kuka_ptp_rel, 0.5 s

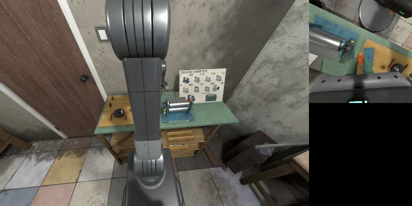R joints 3 18 100 0 62 -31, 437 -81 209, 1 0 -100, -48 88 0, 20. Torso joints 459. Base. Head -5 44. Camera -88 -8 684, 71 -7 -70, -9 -100 0

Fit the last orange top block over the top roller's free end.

PTP_REL {A1 7.30, A2 0.93, A3 -4.24, A4 -0.11, A5 3.27, A6 11.82}
GRIP(0.0)
